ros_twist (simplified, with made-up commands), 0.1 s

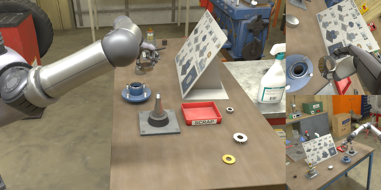R 541 -89 161, 1 0 -100, 99 -11 1, 45, tips 13 11 104, 20 68 105, 5 69 105, -8 36 46. Base. Camera -87 -842 619, 54 66 -52, 77 -64 -3

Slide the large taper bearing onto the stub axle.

twist: {linear: {x: -0.100, y: -0.214, z: 0.012}, angular: {x: 0.00, y: 0.00, z: 0.00}}
gripper: {position: 0.030}
thumb: {thumb_x: 0.000, thumb_y: 0.000, thumb_z: 0.000}
index: {index_x: 0.000, index_y: 0.000, index_z: 0.000}
middle: {middle_x: 0.000, middle_y: 0.000, middle_z: 0.000}
ring: {ring_x: 0.000, ring_y: 0.000, ring_z: 0.000}
cmd_vel: {linear: {x: 0.000, y: 0.000}, angular: {z: 0.00}}
